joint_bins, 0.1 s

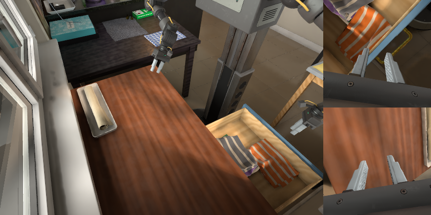R joints 26 47 -98 122 36 -62 -29, 364 -203 910, 58 16 -80, 82 -3 58, 40. L joints -12 70 -121 94 65 -13 11, -30 501 849, 35 -10 -93, -85 -44 -28, 32. Torso joints 939. Camera 783 602 1606, -32 -57 -76, -86 51 -1

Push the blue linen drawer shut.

128 128 128 128 127 128 129 93 116 121 136 118 135 129 116 75 128
